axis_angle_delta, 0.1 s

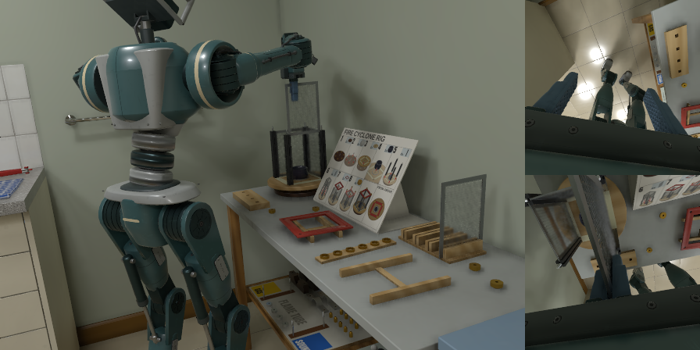R 600 -166 1140, -1 0 -100, -64 -77 1, 3. L 359 266 1165, 0 0 -100, 30 -95 0, 91. Base. Camera -938 -932 1251, 83 51 -23, 50 -86 -8

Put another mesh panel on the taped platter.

right position: -0.1 0.0 -1.7; gripper: 0.0
left position: 0.0 0.0 0.0
base: 0.0 0.0 0.0
